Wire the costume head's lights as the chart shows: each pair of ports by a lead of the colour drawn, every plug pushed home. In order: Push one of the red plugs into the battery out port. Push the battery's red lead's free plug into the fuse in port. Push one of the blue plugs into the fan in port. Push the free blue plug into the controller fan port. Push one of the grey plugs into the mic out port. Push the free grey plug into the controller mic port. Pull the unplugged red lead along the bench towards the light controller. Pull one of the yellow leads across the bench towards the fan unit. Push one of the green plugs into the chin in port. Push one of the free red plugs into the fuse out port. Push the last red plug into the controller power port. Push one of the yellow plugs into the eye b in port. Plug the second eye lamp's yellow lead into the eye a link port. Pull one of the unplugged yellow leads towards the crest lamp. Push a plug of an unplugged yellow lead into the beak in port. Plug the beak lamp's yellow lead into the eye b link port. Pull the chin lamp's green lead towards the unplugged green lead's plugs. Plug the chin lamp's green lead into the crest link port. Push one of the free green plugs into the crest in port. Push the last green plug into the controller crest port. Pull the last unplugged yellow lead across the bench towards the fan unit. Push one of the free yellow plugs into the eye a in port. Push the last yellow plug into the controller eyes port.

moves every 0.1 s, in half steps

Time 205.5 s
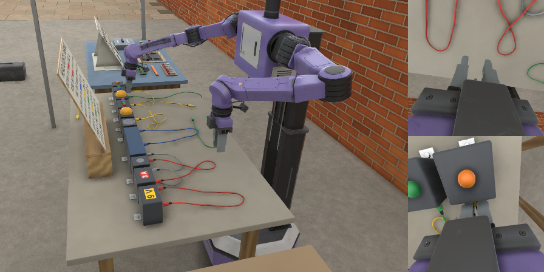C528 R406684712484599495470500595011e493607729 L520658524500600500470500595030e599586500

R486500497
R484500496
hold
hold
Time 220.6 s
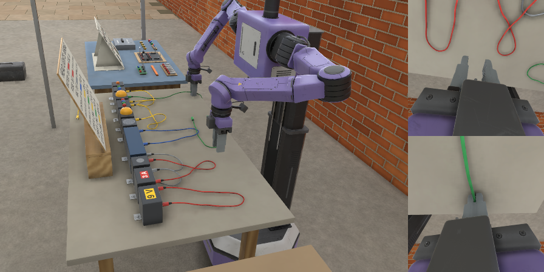C528 R495692730500600500454500589003e541575762 L520658524500600500470500595030e599586501

R490448492500506500500
R484424489500510500500
R481414484500514500500
R477408481500520500500
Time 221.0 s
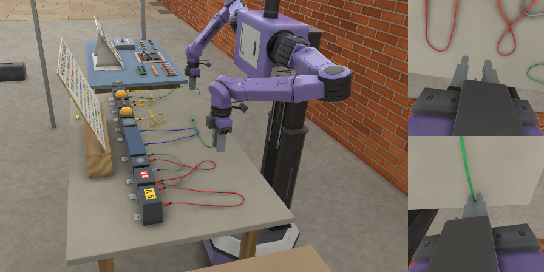C528 R493683728500600500458499591003e547571762 L520658524500600500470500595030e599586501

R470406478500526500500
R464408475500532500500e510484497
R459408471500538500500
R457408468499542498500
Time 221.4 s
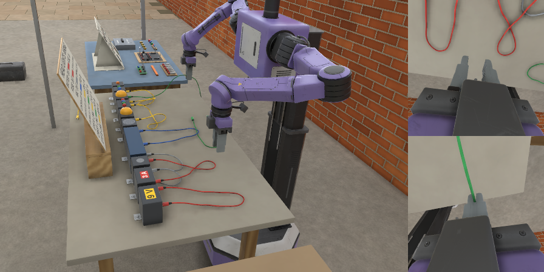C528 R488666725500600501473499596003e550568761 L520658524500600500470500595030e599586501

R454408467500544500500
R454408467500546500500
R454410467500546500500
R453412465498546501500
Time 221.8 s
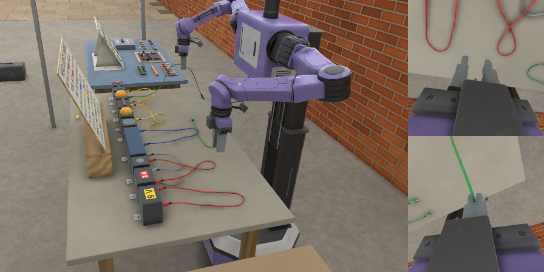C528 R480650719500600501500499600003e547569761 L520658524500600500470500595030e599586501

R450416460498546501500
R447422455498550501500
R445430449499552498500
R442442444500554500500
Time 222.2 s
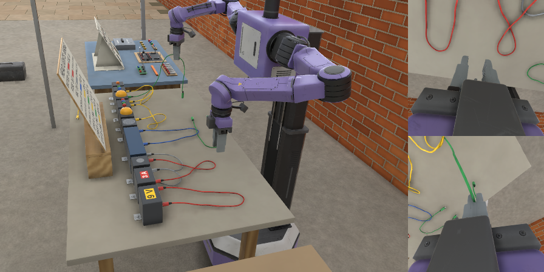C528 R470634711500600500532500595003e537573761 L520658524500600500470500595030e599586501

R442452439500554500500
R440460436500556500500
R440464431500556500500e402554462 Le500502500
R440468431501558502500e402542454
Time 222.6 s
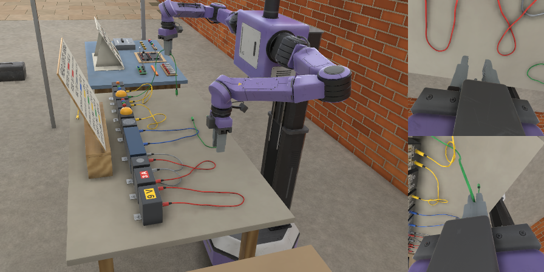C528 R460627700501600500561499579003e520583757 L520658524500600500470500595030e599586501

R440470429501558502500e409524450
R443472429501558502500e417512448
R448480433499556503500e430502451
R475512452499550503500e462494472
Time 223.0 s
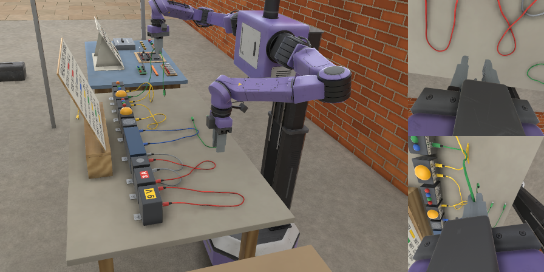C528 R450622688500600501585499553003e505586747 L520658524500600500470500595030e599586501

R509548476498540501500e499500498 L500500500
R540574501498526501500
R555584518
R562588525500506500500
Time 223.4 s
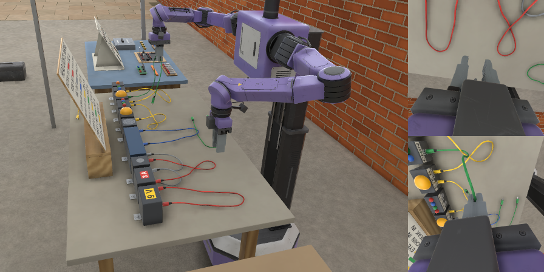C528 R452630685500600500593500537003e507587749 L520658524500600500470500595030e599586501

R563588527
R563588527500504500500
R562588525
R562588525500504500500
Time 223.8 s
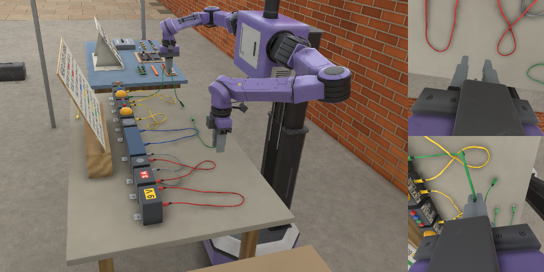C528 R464648690500600501594500534003e517586755 L520658524500600500470500595030e599586501

R563588527
R563588527499504498500
R563588527
R562586525500504500500
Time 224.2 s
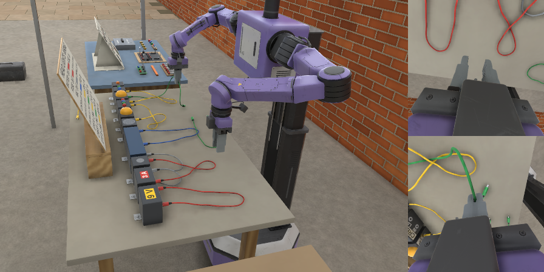C528 R474662694500600500594500533003e525585758 L520658524500600500470500595030e599586501

R562586525
R562586525500504500500
R562584525
R557576524
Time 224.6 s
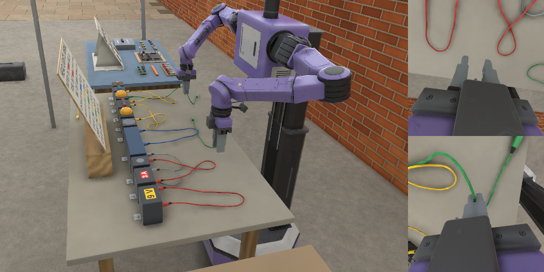C528 R485677699500600501595500531003e528584760 L520658524500600500470500595030e599586501

R551564523
R544550518
R535538516
R522524510
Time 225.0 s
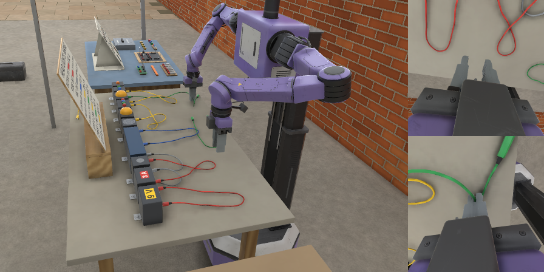C528 R494688702500600500595500530003e530584760 L520658524500600500470500595030e599586501

hold
hold
hold
hold
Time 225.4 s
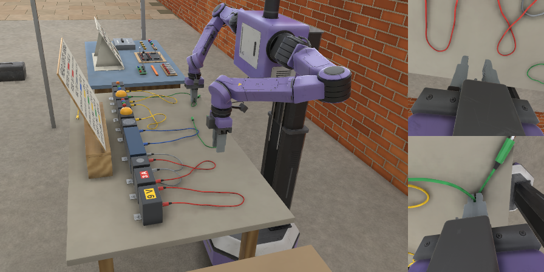C528 R496690703500600500595500531003e530584760 L520658524500600500470500595030e599586501

hold
hold
hold
R500500500498502501524
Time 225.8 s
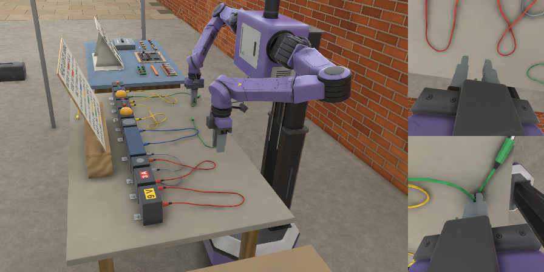C528 R496690703500600500595500530003e530584760 L520658524500600500470500595030e599586501

hold
R500498500
R500490500
R500466500e511478503 Le499500498
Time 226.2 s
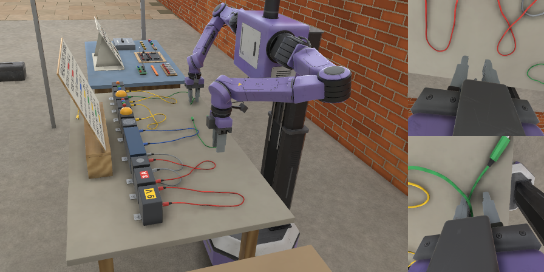C528 R496690703500600500595500530027e531584760 L520658524500600500470500595030e599586501

R497440502
R479416512500502500500
R457408526500506500500
R437434550500520500500
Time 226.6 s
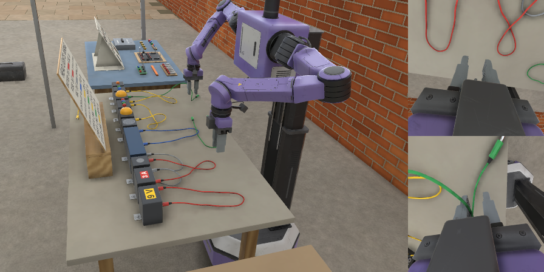C528 R493677705499600500596501528027e536577761 L520658524500600500470500595030e599586501

R433468571500536500503
R476496580500552500500
R532504576500562500500
R578506563500562500500
